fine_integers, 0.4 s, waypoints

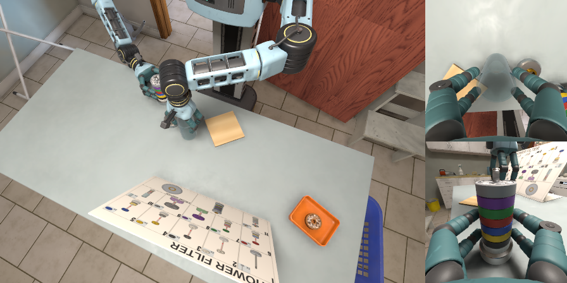R 435 -99 60, 42 90 -7, 91 -42 1, 44, tips 19 -30 131, 19 30 131, -19 30 131, -19 -30 130. L 535 67 98, 0 0 -100, -9 -100 0, 49, tips 19 32 131, 19 -33 131, -19 -34 131, -19 33 131. Base. Camera 794 294 725, -34 -17 -93, -41 91 -1
43471,-9935,5953,-15855,-10168,-14822,4400,1867,-2986,13050,1857,3034,13065,-1857,3049,13055,-1857,-2984,13044,53499,6653,9805,-31360,1345,-42,4899,1859,3219,13115,1857,-3300,13088,-1857,-3353,13097,-1857,3344,13106,0,0,0

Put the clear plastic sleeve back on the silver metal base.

43466,-9941,5994,-15861,-10168,-14822,7067,1867,-4653,13056,1857,4709,13075,-1857,4714,13066,-1857,-4645,13054,53486,6651,9806,-31359,1347,-41,2937,1862,2459,12951,1857,-2198,12925,-1857,-2162,12932,-1857,2211,12939,-19,-24,0
